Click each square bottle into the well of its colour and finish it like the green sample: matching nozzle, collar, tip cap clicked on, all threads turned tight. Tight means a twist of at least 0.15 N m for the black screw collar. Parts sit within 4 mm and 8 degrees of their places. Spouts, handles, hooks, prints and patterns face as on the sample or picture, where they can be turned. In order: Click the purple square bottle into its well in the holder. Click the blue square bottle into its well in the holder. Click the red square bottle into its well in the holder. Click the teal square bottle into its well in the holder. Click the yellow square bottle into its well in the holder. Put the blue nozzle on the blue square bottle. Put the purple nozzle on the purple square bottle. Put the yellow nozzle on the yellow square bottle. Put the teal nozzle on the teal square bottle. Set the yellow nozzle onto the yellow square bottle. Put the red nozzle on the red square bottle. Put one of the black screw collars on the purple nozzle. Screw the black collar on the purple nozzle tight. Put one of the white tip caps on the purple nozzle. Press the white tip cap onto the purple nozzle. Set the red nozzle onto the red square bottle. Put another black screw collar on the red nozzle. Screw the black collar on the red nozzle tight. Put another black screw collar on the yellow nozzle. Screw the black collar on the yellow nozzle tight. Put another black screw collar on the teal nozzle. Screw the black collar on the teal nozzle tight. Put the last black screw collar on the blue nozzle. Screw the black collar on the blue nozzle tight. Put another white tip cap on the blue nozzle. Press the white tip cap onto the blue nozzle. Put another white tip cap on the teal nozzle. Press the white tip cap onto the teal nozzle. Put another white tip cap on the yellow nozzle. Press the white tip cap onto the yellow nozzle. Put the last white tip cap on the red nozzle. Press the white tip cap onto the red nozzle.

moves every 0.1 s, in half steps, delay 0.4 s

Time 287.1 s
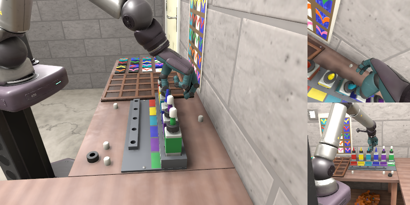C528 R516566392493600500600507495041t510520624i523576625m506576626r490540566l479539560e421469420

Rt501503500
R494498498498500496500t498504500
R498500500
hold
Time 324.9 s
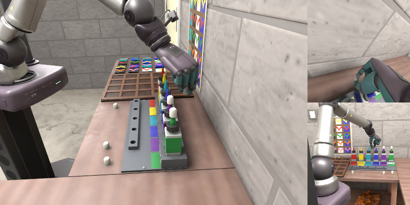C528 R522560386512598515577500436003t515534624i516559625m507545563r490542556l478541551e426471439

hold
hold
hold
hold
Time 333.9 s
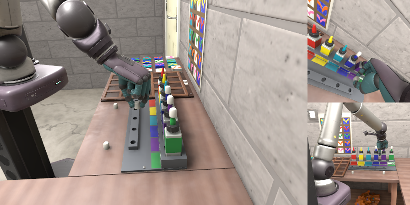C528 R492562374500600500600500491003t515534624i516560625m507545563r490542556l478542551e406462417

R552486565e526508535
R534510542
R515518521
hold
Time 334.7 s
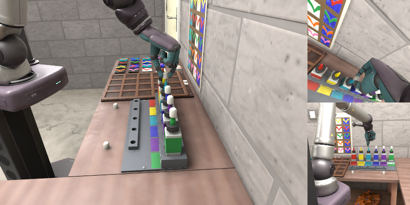C528 R510553396500600500600500491003t515534624i516560625m507545563r490542556l478542551e411462430

hold
R498498498
hold
R498498496
hold
R498500498
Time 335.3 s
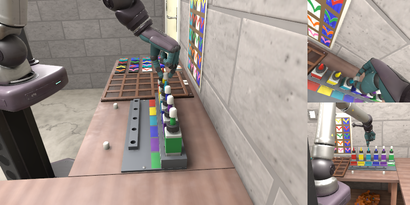C528 R510553396500600500600500491003t515534624i516560625m507545563r490542556l478542551e411463430

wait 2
R496504498498500498500
R496508498
R496510498
R496510498500500498500
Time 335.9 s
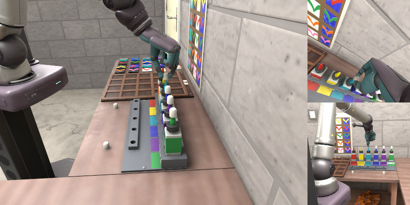C528 R510553395500600500600500491003t515534624i516560625m507545563r490542556l478542551e411463430

R498512498
R498514498
hold
R496506500
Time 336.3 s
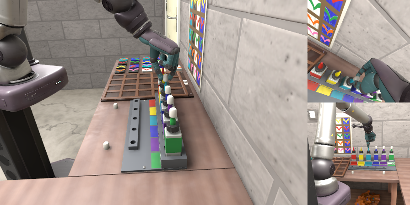C528 R510555395501600499600499491003t515534624i516560625m507545563r490542556l478542551e411463430

hold
hold
R498500500
Rt501508498i501491498r500501500
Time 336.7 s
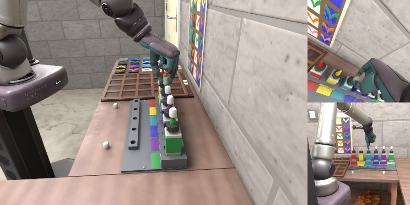C528 R510557395501600499600499491003t515534624i516560625m507545563r490542556l478542551e412463429

Rt500503499i500497499
R498500500500498500500t500499500i500501500r500499500
Rt500497500i500503500r500499500
R498496498500500500500t500495500i500505500
R498486498t500493500i499506500m500499505r500500503l500498504
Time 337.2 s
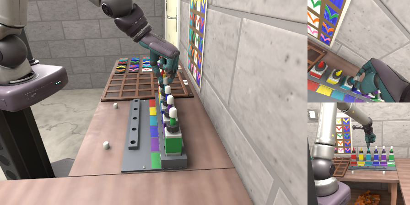C528 R510557395501600499600499491003t515534624i515561626m507545563r490543556l478542551e412463429

R500474500i500504500m500499504r500499504l500499503
R508468500504502500500t500497500m500499507r500499507l501498506
R516468497508502500500l500499503
R528478494512500501500m499501504r499500504l500500503
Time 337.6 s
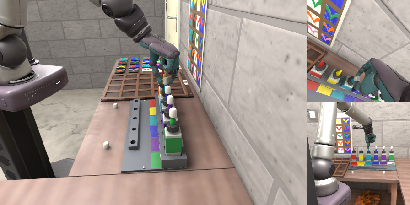C528 R510557395501600499600499492009t515530624i515565626m507545563r491542556l478542551e412463429

R530492496512500501500m499500502l500500502
R522502497m500500502r500500502
R508506500m500500502
R500512500m500500502l501500501
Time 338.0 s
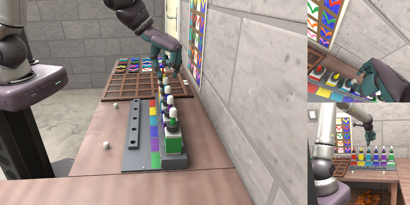C528 R512552395501600501600499491014t515526624i516568626m507544570r491540563l478540556e411463430

R496518500m500500502r500500501
R498528498
R498538498l500499501
R498538500
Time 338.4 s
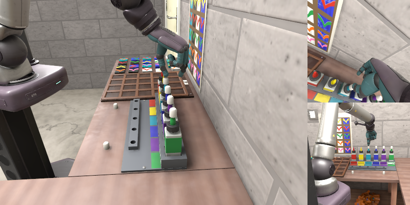C528 R515552395500600506600500491014t515526624i516568626m506544572r490540565l478540558e415465428

hold
Rt499500501
hold
hold
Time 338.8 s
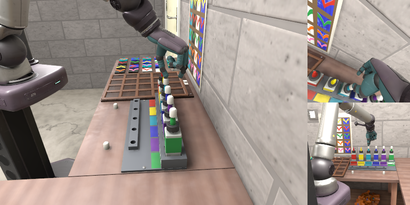C528 R515553395501600506600500490014t516526624i516568626m506544574r490540566l479539559e416465427

R498518502t498495502i499503500
R496496500t498494502
R485472491t498493502
R467454480t499492502
R434464460498500496500t500497500
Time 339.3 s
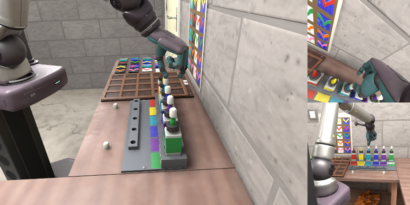C528 R515553395500600506600500490013t516527623i516568626m506544574r490540566l479539560e416465427

R407498443496500498500t501501499
R394538434t501503499
R396560432496500500500
R398574434496500500500
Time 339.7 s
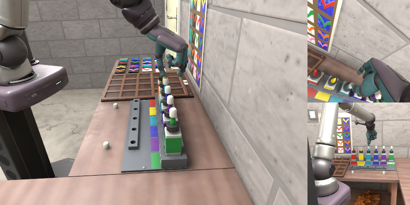C528 R512549393500600506600501491022t514520626i515571626m506544574r490540566l479539560e411463427

R400580435496500500500
R402586437496500500500e494504460
R406590439496500500500
R411594443
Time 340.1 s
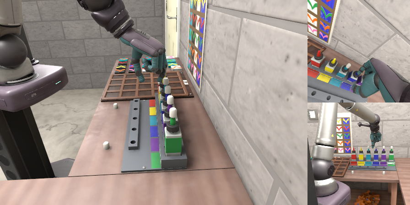C528 R497553383501600504600500491020t515522625i515571626m506544574r490540566l479539560e405460424

R417594449496500500500
R434584460
R454568473
R475542485
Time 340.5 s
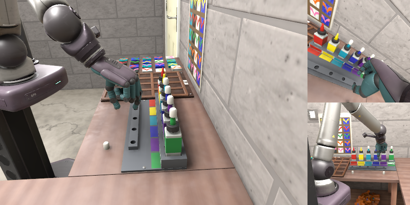C528 R481568373501600502600500490019t515523625i515571626m506544574r490540566l479539560e402461417

hold
hold
hold
hold
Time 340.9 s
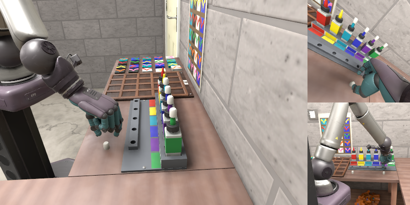C528 R469583365500600500600500490019t515523625i515571626m506544574r490540566l479539560e403464407

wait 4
R500512500t500506500i500493500
R500526500
R500530500t500506500i500493500
R500522500t500505500i501493500
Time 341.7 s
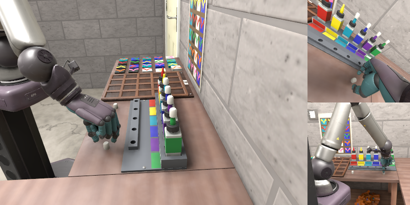C528 R467585364500600500600500490019t515523625i515571626m506544574r490540566l479539560e403465405

Rt500505500i501493500
R498504502t500505500i501493500
Rt500502499i500497499
R498502500t501506498i501493497m500500499r500500499l500501499
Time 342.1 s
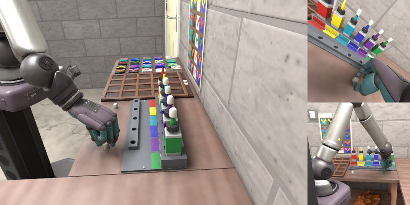C528 R468589364500600500600500491008t515530625i515562626m506544574r490540566l479539560e405467402

Rt501510497i502489496m500500497r500500497l501500498
Rt501513496i502488496l501500497
R498500500m500500497r500500497l501500497
Rm500500497r500500497
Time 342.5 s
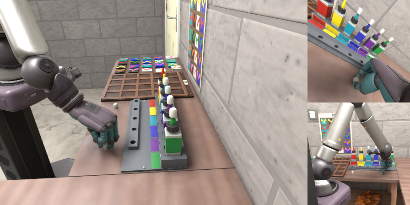C528 R468590364500600500600500490005t515531625i516559626m506544574r490540566l479539560e405467401

Rm500500497r500500497l501500498
R500496502t502511497m500500497r500500497l500500498
R507472510
R517446523m500500497r500500497l500500498
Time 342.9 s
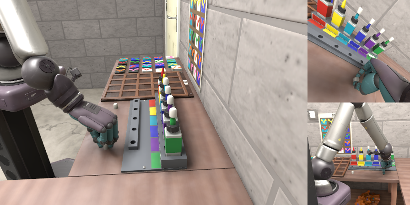C528 R468590364500600500600500490003t515532624i516558626m506544571r490540563l479539556e405467401

R537426544
R551420561m500500497r500501498l500501498
R562420573
R566422578m500501498r499501499
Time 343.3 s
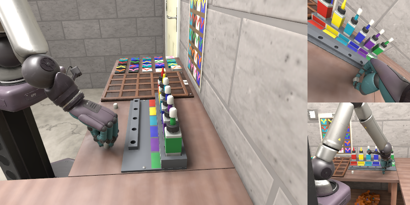C528 R468588365500600500600500490003t515532624i516558626m507544567r490540560l479539554e405467402

R569424580
R569426580r499501499l500501499
R571428580500500500500
R569432582
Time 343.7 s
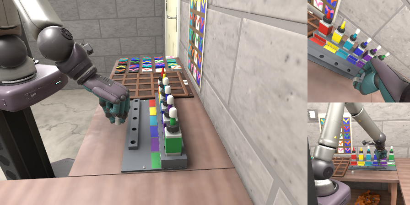C528 R479573377500600500600500491004t515532624i516558626m507545564r490541557l479540552e402461417

R571434584m500500499r500502499l500501500
R573438586500500500500
R573446586e521506549
R571460582
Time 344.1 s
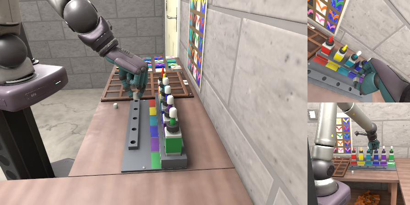C528 R490562389500600500600500491004t515532624i516558626m507545563r490542556l478541551e401459424

R556486565
R537510544
R517518521
hold
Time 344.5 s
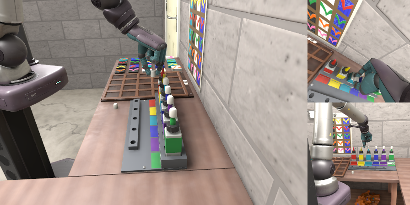C528 R504551405500600499600500491004t515532624i516558626m507545563r490543556l478542551e404459435

R498502500
hold
hold
hold
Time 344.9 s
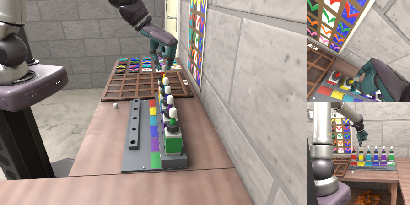C528 R510553411500600499600500491004t515532624i516558626m507545563r490543556l478542551e408461437

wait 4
R498502496500500498500
R498506492
R498510492
R498512496500500498500
R498514498
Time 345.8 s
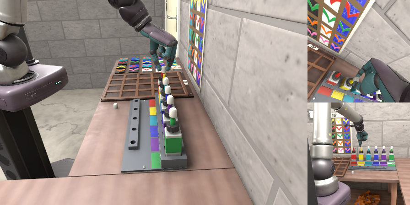C528 R509553411500600499600500491004t515532624i516558626m507545563r490543556l478542551e408461437

R498514498
hold
hold
R496500500
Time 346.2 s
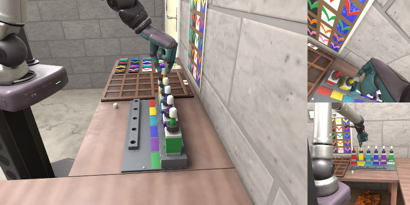C528 R510555410501600499600499491004t515532624i516558626m507545563r490543556l478542551e408461436

hold
hold
Rt501506498i501494498
R498498500500498500500t500499500i500499500
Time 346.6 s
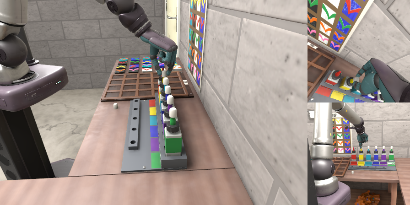C528 R510557410501600499600499491004t515532624i516558626m507545563r490543556l478542551e409461436

Rt500498500i500502500
R498496498500500500500t500496500i499504500
R496488498t500493500i499509499m500500502r500499502l500499501
R498478498t500495500m500498506r500498505l501498505
R506470500504500500500t500498500i500505500m500499504r500499504l500499503
R516470497508500502500m500499507r500497504l501499505
R526480495510500501500t500501500r500498504l501499504
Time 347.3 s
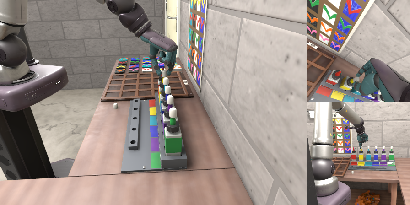C528 R510556410501600499600499491009t515529624i515561626m507545563r490543556l478542551e409461436

R528492494512500501500i500499500m500500505
R520500497r500500502
R508506498m499500502r500500502l500500501
R500512500l500500501
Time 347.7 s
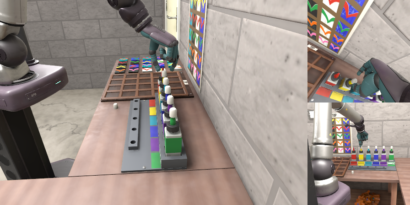C528 R511553410501600501600499491015t515526624i515568625m507544568r490541561l478540555e408461436

R496520498
R498528498m500500501r500501501
R498538500
R498538500
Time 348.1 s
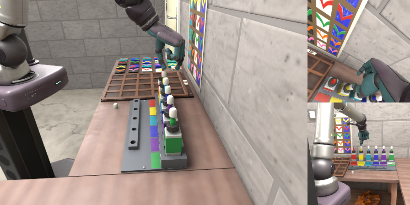C528 R515552410500600506600500491014t515526624i515568625m507543573r490540564l479539559e412463434

hold
hold
R498536502
Rt498499502
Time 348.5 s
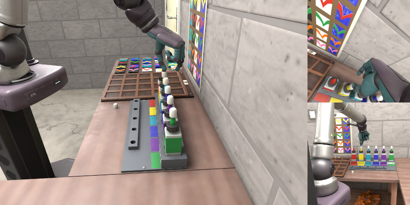C528 R515553409501600506600500491014t516526624i515568625m506543574r490540566l478539559e413463433

R498532502t498495502i500503500
R500516502t498494502
R496496502t498493502
R484470505498494498500t498492502
R464450508498488498500t498492501
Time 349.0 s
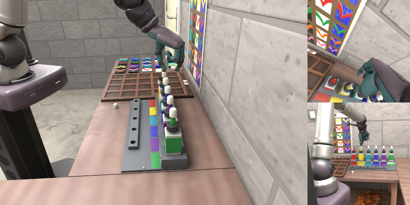C528 R514553409500600506600501491013t516527624i515568626m506543574r490540566l478539559e413463434

R431458514498480496500t500498500
R399492518498476498500t501502499
R381534523498472498500t501503499
R379556523496472500500
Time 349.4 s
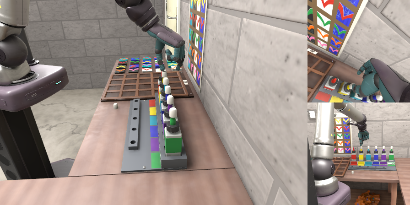C528 R514551410499600506600501493021t514521626i515570626m506543574r490540566l478539559e412463434

R385572522496470500500
R391580520496470500500
R395588520498470500500
R401592518496470500500
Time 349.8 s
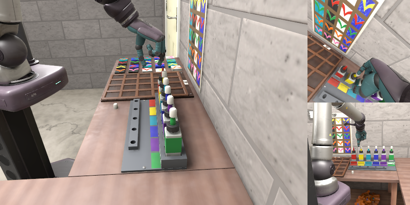C528 R498551413500600504600500507020t515522625i515570626m506543574r490540566l478539559e399458432

R407598517496472500500e515504483
R419600515496472498500e533510478
R439590511498476498500
R460572506498482498500
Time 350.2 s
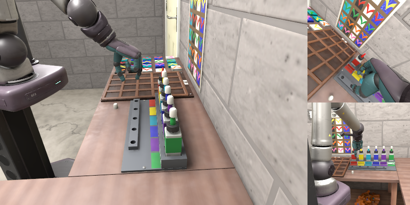C528 R477567417499600502597500526019t515522625i515570626m506543574r490540566l478539559e391456430

R480544501
R492522500500494500500
hold
hold
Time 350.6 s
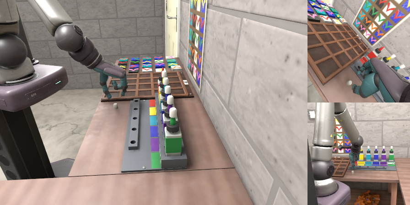C528 R466582420500600500592500539019t515522625i515570626m506543574r490540566l478539559e397458425

hold
R498514498t500505500i499495500
R500526498
R500530498t500505500i500494500
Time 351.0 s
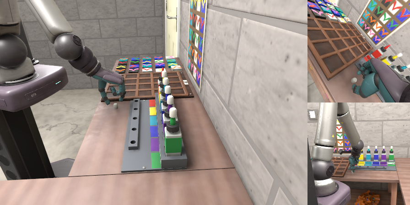C528 R465585420500600500591500542019t515522625i515570626m506543574r490540566l478539559e399459424

R500520498t500505500i501494500
Rt500505500i501494500
R498502500t500505500i500494500
R498502500t500505500i500494500
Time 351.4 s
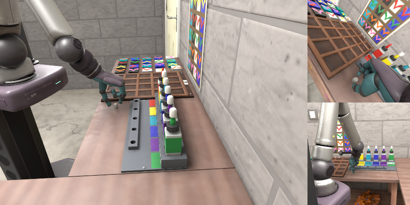C528 R465588420500600500591500542013t515527625i515566626m506543574r490540566l478539559e401459423

Rt500501499i500498499
Rt501505498i501494498m500500499r500500499
Rt501510497i502490496m500500497r500500497l501500497
Rt501512496i502489496
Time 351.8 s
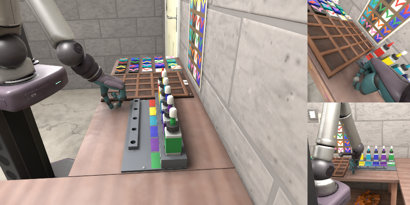C528 R465590420500600500591500542005t515531625i515560626m506543574r490540566l478539559e404461421

Rt501512497m500500497r500500497
Rm500500497r500500497l501500498
R500494500t501509497i501491497m500500497l501500498
R506472502t501506499i501495499m500500497r500500497l500500498
R520444503t500505499i500496499m500500497l500501498
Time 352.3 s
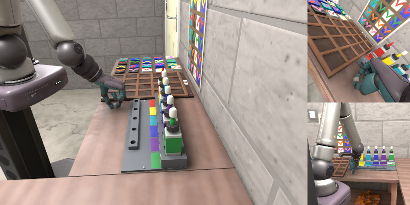C528 R465590420500600500591500542003t515532624i516558625m506544572r490540564l479539557e404461421

R540422506m500500497r500501498
R561412509
R577410512r500501500
R583410513
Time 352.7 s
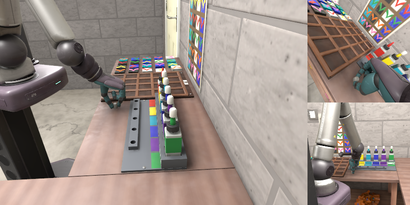C528 R465589420500600500591500542003t515532624i516559625m506544569r490540561l479539555e403460422

R587412511
R587414511
R589418511
R591422513
